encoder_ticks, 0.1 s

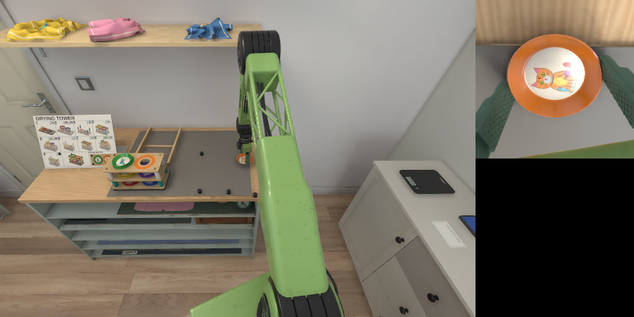R joints 17 60 100 0 21 81, 848 -238 29, 0 0 -100, -99 13 0, 92. Torso joints 816. Base. Camera 16 162 921, 66 -28 -69, -39 -92 0
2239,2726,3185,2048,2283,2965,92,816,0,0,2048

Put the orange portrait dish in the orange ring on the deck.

2239,2725,3185,2048,2283,2965,82,816,0,0,2048
